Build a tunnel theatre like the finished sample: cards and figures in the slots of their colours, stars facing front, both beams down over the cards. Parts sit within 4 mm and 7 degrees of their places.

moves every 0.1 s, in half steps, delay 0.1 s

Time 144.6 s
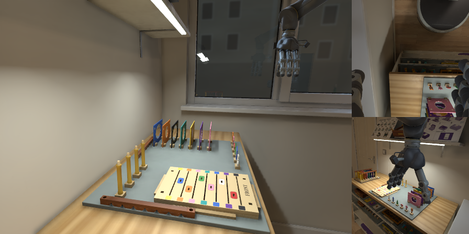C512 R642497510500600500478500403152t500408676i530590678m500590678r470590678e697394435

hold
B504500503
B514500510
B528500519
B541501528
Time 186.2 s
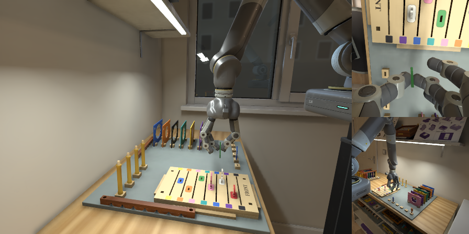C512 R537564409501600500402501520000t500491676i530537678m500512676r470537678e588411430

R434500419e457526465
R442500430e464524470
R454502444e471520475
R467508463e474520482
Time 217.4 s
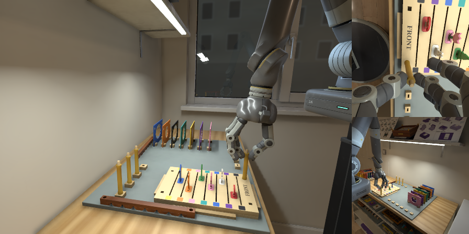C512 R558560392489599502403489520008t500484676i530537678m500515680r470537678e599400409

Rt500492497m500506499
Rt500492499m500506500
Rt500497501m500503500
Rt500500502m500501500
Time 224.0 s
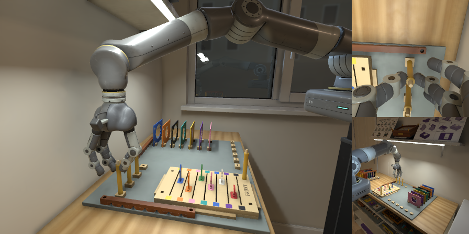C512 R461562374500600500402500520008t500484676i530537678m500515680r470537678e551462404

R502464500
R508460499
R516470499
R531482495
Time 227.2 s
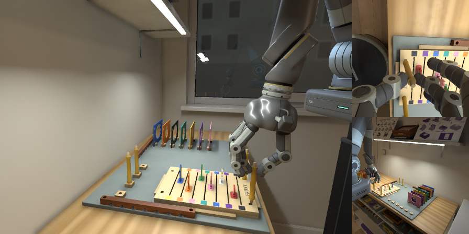C512 R552557360484599504403484520007t500485675i530537678m500515680r470537678e595404394

R500518500500500502500
R500510500
R500502500
hold
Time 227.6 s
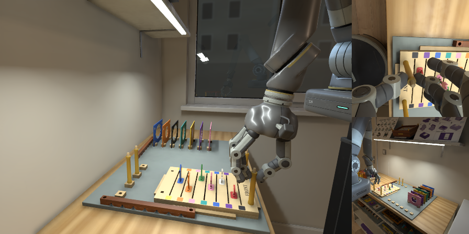C512 R552560360484599504403483520007t500485675i530537678m500515680r470537678e594405392

hold
Rt500491500m500508500
Rt500489499m500506499
Rt500490498m500506499
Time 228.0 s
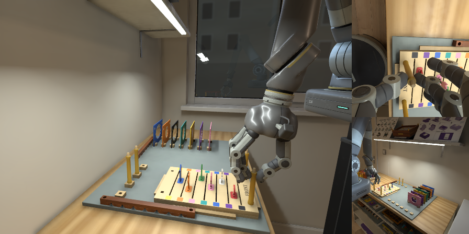C512 R552560360483599504403483520012t500482675i530537678m500517680r470537678e594405392

Rt500492500m500505500
Rt500498501m500503500
Rt500500502m500501500
Rt500502501m500500499
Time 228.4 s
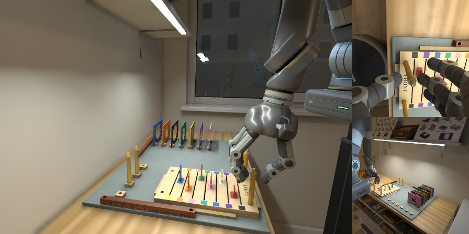C512 R552560360483599504403483520026t500473675i530537678m500523679r470537678e594405392

hold
hold
hold
R500482500
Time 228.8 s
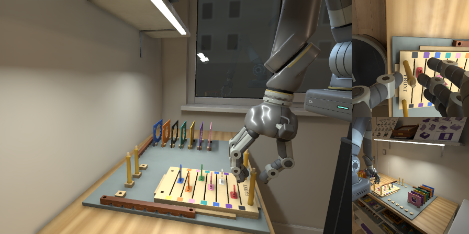C512 R552560360483599504403483520024t500475675i530537678m500522678r470537678e594405392

R500464500
R497456504
R491462505
R477476507500500498500
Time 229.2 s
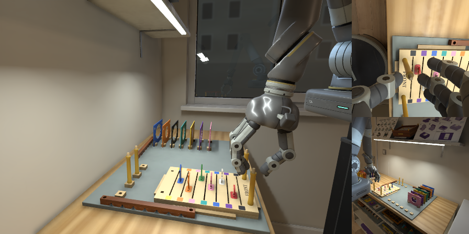C512 R551553361483598504404483520024t500475675i530537678m500523678r470537678e600401397

R462488510
R440496519499500496500
R423498526499500494500e454524537
R408500530499500494500e445532540
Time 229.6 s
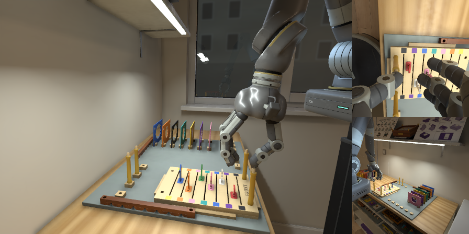C512 R541550364486599504403485520024t500475675i530537678m500523678r470537678e594404402

R402502533499500496500e446534536
R400500533499500496500
R400500533499500496500
R400500533499500496500
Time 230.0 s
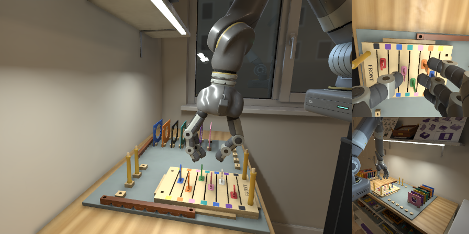C512 R517550372491600503402490520024t500475675i530537678m500523678r470537678e581412410

R400500533499500496500
R400500533499500496500
R400500533499500496500
R400500533498500498500e451562519
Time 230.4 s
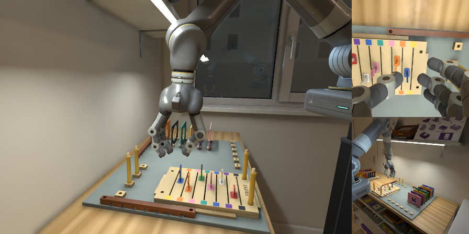C512 R498550378495600502402495520024t500475675i530537678m500523678r470537678e570424414

R400500533498500498500
R402500533499500496500
R406500530499500496500
R421500524
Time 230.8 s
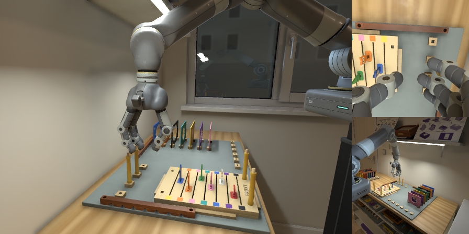C512 R476550385499600500402499520024t500475675i530537678m500523678r470537678e559441415

R441500517500500500500
R466502511
R483508505
R493506503
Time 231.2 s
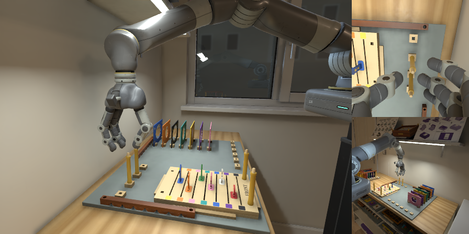C512 R465551389500600500402500520024t500475675i530537678m500523678r470537678e555449413

hold
hold
R500498500
hold
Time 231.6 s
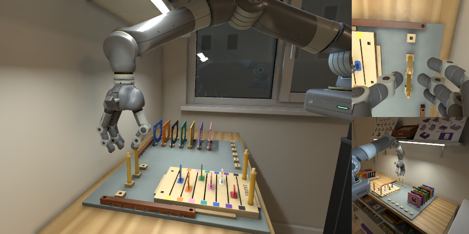C512 R464552389500600500402500520024t500475675i530537678m500523678r470537678e555450413

hold
R500512500
R500526500
R500538500
